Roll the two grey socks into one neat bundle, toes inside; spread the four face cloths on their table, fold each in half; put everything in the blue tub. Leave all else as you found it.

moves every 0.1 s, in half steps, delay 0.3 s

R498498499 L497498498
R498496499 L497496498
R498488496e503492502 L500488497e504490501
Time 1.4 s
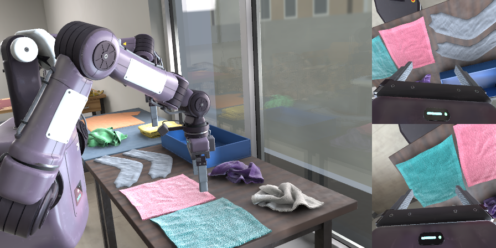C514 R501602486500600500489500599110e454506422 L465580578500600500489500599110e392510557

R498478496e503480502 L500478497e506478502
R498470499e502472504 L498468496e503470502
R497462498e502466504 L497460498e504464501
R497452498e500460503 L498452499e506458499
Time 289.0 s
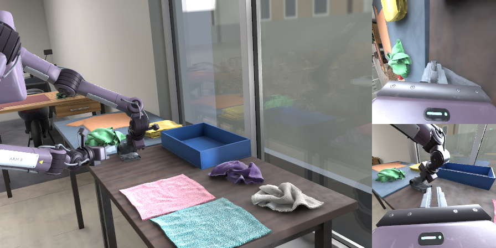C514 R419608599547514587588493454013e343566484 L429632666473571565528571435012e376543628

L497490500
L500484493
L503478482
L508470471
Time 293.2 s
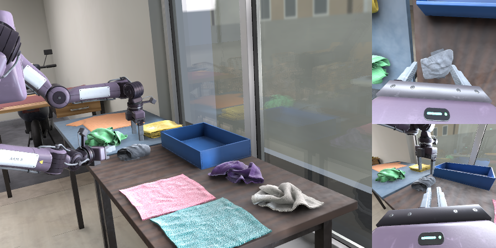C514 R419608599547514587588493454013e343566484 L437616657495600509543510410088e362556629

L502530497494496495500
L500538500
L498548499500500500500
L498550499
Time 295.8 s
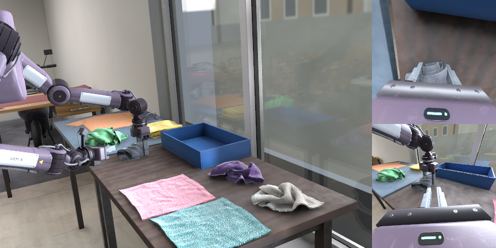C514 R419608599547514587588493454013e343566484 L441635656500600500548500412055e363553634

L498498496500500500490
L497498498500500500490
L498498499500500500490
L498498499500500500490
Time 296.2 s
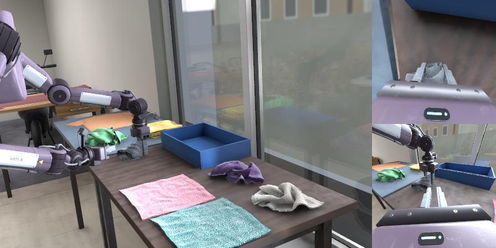C514 R419608599547514587588493454013e343566484 L441635657500600500548500412040e363553634

L498498499500500500490
L498498499500500500490
L498496499501500498490
L498496496501500498493
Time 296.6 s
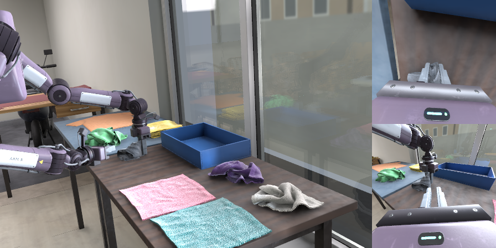C514 R419608599547514587588493454013e343566484 L441635656500600500548500412020e363553634

L497498498500500500493
L498500499500500500494
L497496500502500501494
L493494503502502501494
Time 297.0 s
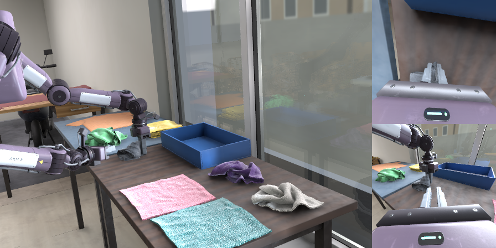C514 R419608599547514587588493454013e343566484 L441635656501600500548500412011e362553634

L489490509500502500500
L485488514500502500500
L481484519
L478482524
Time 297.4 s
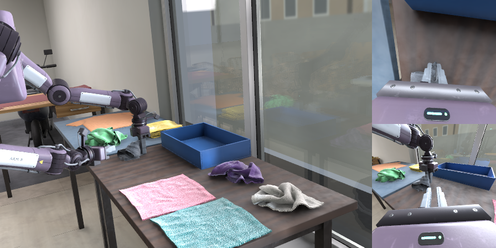C514 R419608599547514587588493454013e343566484 L440634657500600500547500412011e362553634

L476480527500502500500
L474478528
L483486517
hold
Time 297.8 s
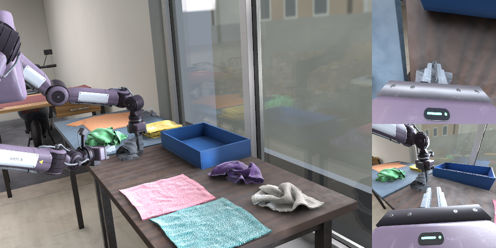C514 R419608599547514587588493454013e343566484 L436631662500600500546500411011e360554636

hold
L500496497
hold
hold
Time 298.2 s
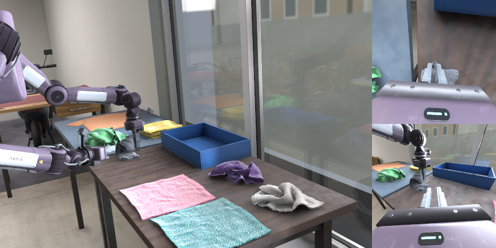C514 R419608599547514587588493454013e343566484 L433629666500600500545500411011e358554638

hold
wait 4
R511476495501510496508 L500474497e504502491
R523456492501520491514 L499450494500498500500
R523452489501522491500 L500442493
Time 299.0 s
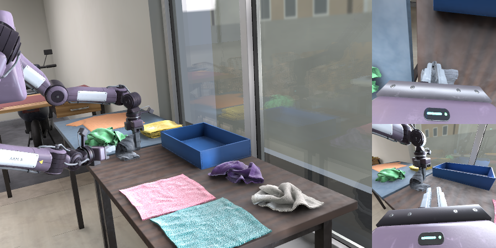C514 R419608599547514587588493454013e343566484 L433629665500600500545500411011e358554638

R521454491501522491521 L500444493502498501500e522498479
R520460492501522491500 L503448492502496501500e522502469
R519468491501522491506 L503454490e521504464
R513476492501522488500e490496517 L503462490e517504466
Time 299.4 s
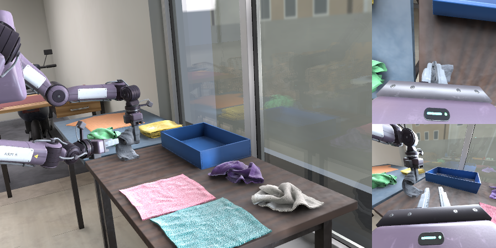C514 R423599597559510580581489442030e338564487 L434619665501600500546500411011e359555635

R506484495496520485507e503504510 L503468490500498500500e512504469
R502492497472512467500e515510496 L503474485500494500500e510502475
R500496497444502447508 L504480481502492501500e508502479
R500498497431498438500 L509482477502494501500e507500483
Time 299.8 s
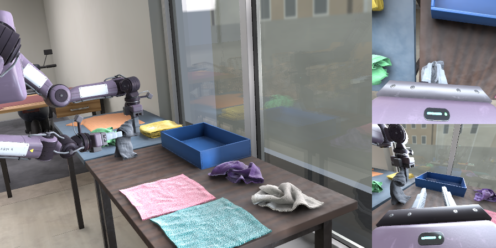C514 R427593596572505569569482430046e333562491 L435610663500600500547500412011e363556627

R500498497430496437508 L513480472500494500500
R498498499429496438500 L514482468500492500500
R498500499429498438507 L514484463500492500500
R498500499430496437500 L516484457500494500500
